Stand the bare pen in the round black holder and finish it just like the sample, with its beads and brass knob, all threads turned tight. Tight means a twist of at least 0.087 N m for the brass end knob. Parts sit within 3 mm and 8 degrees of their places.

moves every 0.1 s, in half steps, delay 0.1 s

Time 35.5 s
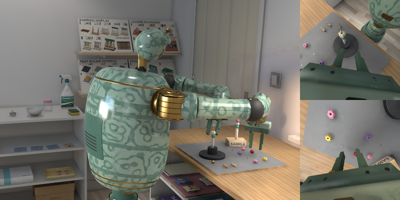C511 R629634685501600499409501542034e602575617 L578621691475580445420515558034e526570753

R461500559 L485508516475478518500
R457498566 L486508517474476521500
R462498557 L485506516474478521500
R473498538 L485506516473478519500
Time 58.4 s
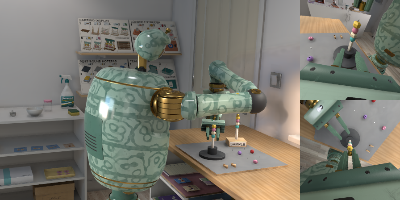C511 R579601678502600499587497451013e603566613 L579625687486535407401499515034e518593758

R497518499
R499514498
R499508498
R500504500
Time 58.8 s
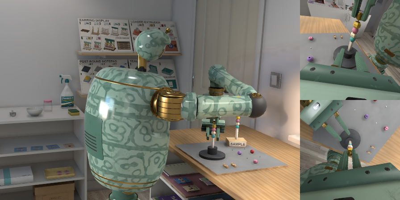C511 R578605678503600499587497451013e603570613 L579625687486535407401499515034e518593758

hold
hold
R497504499
R497504499500506500500
R498504501500542500500
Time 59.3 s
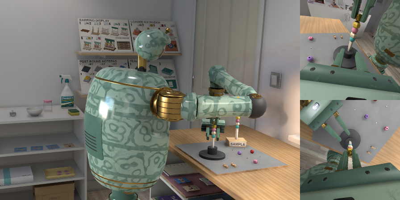C511 R578605678503600500587498451013e603570613 L579625687486535407401499515034e518593758

R500504500500580500500
R500504500500598500500
R497504499500604500500
R497504499499604503500
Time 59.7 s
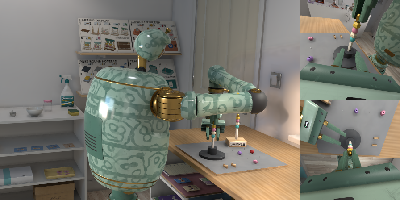C511 R578605678503600500562498422013e603564611 L579625687486535407401499515034e518593758

R498504501499604503500
R500504500500604500500
R500504500500604500500e493468499
R497504499500604500500
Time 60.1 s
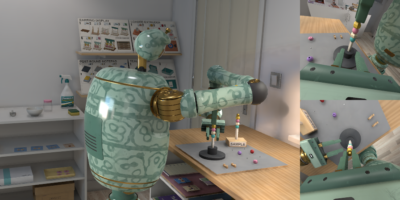C511 R578605678503600499482500402013e602555610 L579625687486535407401499515034e518593758

R497504499500602500500
R498504501498602501500
R498504501499604503500
R498504501501604502500
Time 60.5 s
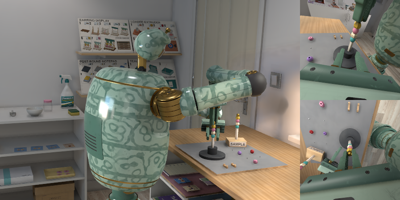C511 R578605678503600499419502441013e600547609 L579625687486535407401499515034e518593758

R497502499500604500500
R497502499498602501500
R498502501499602503500
R498502501501604502500
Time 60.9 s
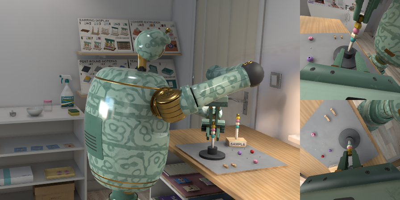C511 R578606678503600499401503513013e597538610 L579625687486535407401499515034e518593758

R497502499500604500500
R497502499500604500500
R496502502501602502500
R496502502501602502500
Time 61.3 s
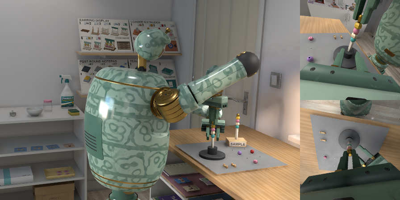C511 R579606678503600499438503578013e592529611 L579625687486535407401499515034e518593758

R498504501501596502500
R498502501501560502500
R498502501500522500500
hold
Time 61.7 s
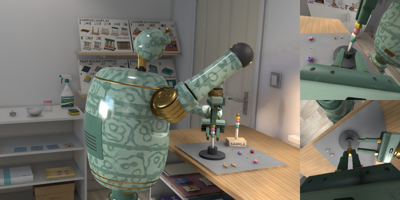C511 R578606678503600499496501600013e587522612 L579625687486535407401499515034e518593758

hold
R500502500500498500512
hold
hold
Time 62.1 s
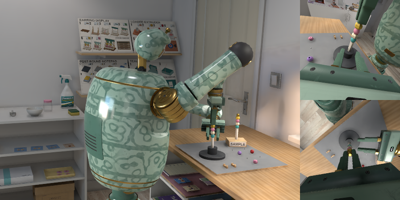C511 R578606678503600499498501600024e587522613 L579625687486535407401499515034e518593758

hold
R497498499501492502500
R497498499500456500500 L499500494
R499498498502416499500 L498504486
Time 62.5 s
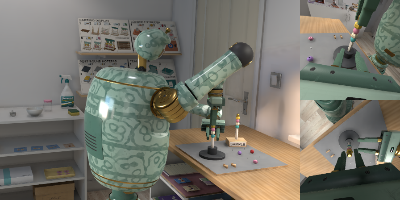C511 R578606678502600499495501600025e587523613 L579625687486535407401499515034e518593758

R501500497502394499500 L497506475499500498500
R501500497500392500500 L496508467
R500500500499392498500 L496508467
R500498500499392498500 L496508471
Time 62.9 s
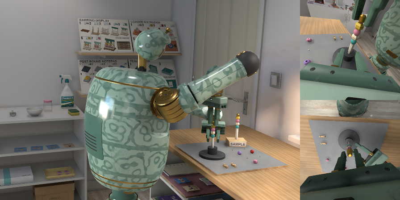C511 R578606678502600499432502573025e593531610 L578626682486534407401500515034e518595756

R499500498500390500500 L496508476
R501500497500392500500 L497506479
R501500497500392500500 L498504486
R500500500500390500500 L499502492
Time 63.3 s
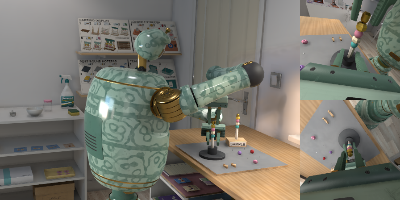C511 R578606678502600499400502501025e598540609 L578628677486534407401500515034e519597755

R500500500500392500500
R499500498502392499500 L497500499
R499500498502392499500
R501498497499392498500
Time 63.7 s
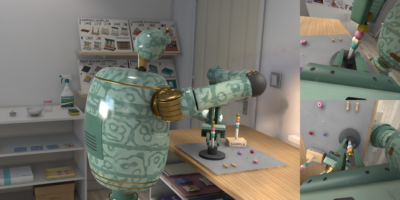C511 R578606678502600499430501428025e601550609 L578628675486534407401500515034e519597754

R500498500499392498500
R500500500500392500500
R499502498500392500500
R499500498500390500500
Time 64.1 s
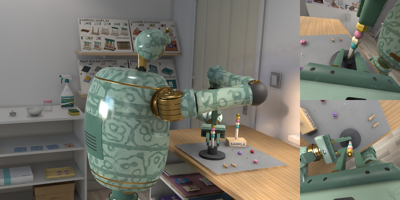C511 R578606678502600499503499400025e602558610 L577628676486534407401500515034e519597754

R499500498500392500500e504550509
R499500498500398500500
R500500500500436500500
hold
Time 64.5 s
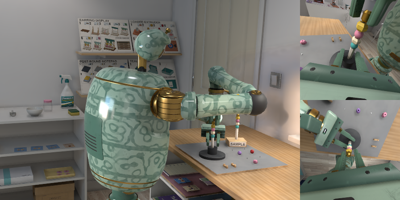C511 R578606678502600499574498432025e603568612 L577628676486534407401500515034e519597755

hold
R499500498500502500475 L499500498500500500466
hold
hold
